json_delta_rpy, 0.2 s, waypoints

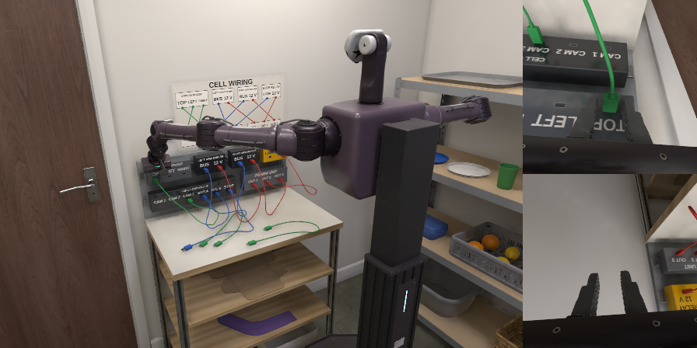R 486 -364 210, 75 15 -64, -19 98 0, 26. L 711 535 216, 54 -1 -84, 2 100 1, 31. Base. Camera -778 851 792, 81 -45 -36, -49 -87 -2

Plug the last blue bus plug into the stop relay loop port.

{"right": {"position": {"x": 0.2, "y": 0.3, "z": 0.0}}, "left": {"position": {"x": -4.0, "y": 0.5, "z": 1.9}, "rotation": {"roll": -0.1, "pitch": 0.0, "yaw": -0.1}}, "base": {"forward": 0.2, "left": 0.1, "turn_left": 0.0}}
